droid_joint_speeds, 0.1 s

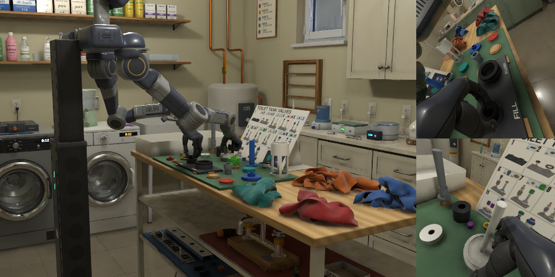R joints 3 52 -56 42 58 -40 12, 633 61 53, -14 38 -91, 94 33 0, 61, tips 15 -5 125, 15 98 125, 6 43 74, -10 40 66, -22 39 59. L joints 46 36 -81 92 57 -65 -36, 440 43 62, 0 0 -100, -33 94 0, 35, tips 16 -21 125, 23 -70 125, 7 -71 125, -10 -42 56, -22 -42 51. Torso joints 703. Base. Camera -468 -1840 451, 46 87 -15, 88 -47 0

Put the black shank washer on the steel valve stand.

[-0.02, -0.01, 0.02, -0.06, 0.03, 0.04, -0.07, 0.41, 0.000, -0.033, -0.010, 0.000, 0.042, -0.009, 0.000, -0.003, 0.013, 0.000, -0.001, 0.013, 0.000, 0.000, 0.010, -0.07, 0.15, 0.15, 0.23, 0.06, -0.23, 0.22, 0.58, 0.003, 0.009, 0.000, 0.000, -0.014, 0.000, 0.000, -0.013, 0.000, 0.000, 0.000, 0.000, 0.000, 0.000, 0.000, 0.000, 0.000, 0.000, 0.00]
